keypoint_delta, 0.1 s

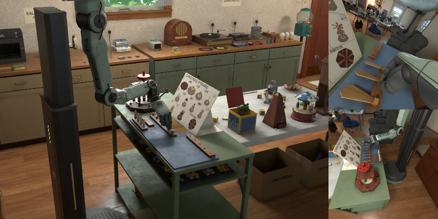R 33 921 1983, 22 98 1, 36 -7 -93, 1, tips 19 42 149, 21 71 150, 8 53 90, -13 48 80. Base. Camera 1772, 0 38 92, 100 -1 0

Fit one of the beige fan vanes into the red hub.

R500492500502501495498501503t500501499i500498500m500500500r500500500
